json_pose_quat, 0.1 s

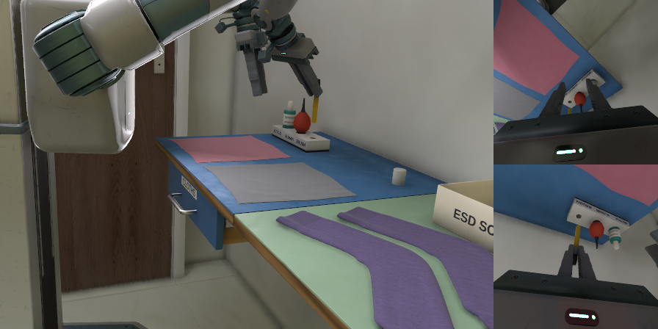R 581 210 981, 57 35 -74, -52 85 0, 12. L 455 326 961, 24 -11 -97, 40 91 0, 52. Base. Camera 234 -1080 1139, 13 95 -27, 99 -12 6
{"right": {"position": [0.581, 0.210, 0.981], "rotation": [0.345, -0.251, 0.899, 0.097], "gripper": 0.012}, "left": {"position": [0.455, 0.326, 0.961], "rotation": [0.128, 0.204, 0.970, -0.029], "gripper": 0.052}, "base": [0.000, 0.000, 0.000]}

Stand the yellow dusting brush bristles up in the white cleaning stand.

{"right": {"position": [0.581, 0.209, 0.961], "gripper": 0.007}, "left": {"position": [0.455, 0.327, 0.961]}}
